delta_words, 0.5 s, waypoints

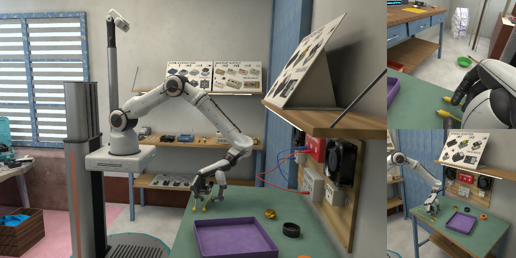R 61 483 1000, -10 89 -45, -99 -8 7, 11, tips 24 43 155, 25 90 157, 9 62 105, -14 57 94, -30 55 84. Base. Camera 1297, 0 18 98, 100 -1 0

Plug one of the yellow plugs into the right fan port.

R left 12 down 28 near 10 tipaway 0 open 1t500500500i500499500m500500500r500501499l500500500 B500500500
